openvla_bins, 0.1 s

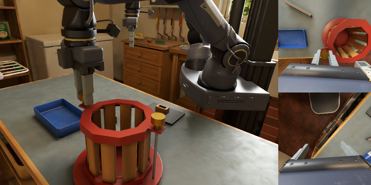R -36 -249 972, -3 92 40, -1 40 -92, 110. L -126 10 455, -3 92 40, 64 32 -70, 26. Base. Camera 1180, 3 -92 -40

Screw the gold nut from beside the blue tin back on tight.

128 128 128 128 128 128 255 128 128 128 127 170 146 37 128 128 128
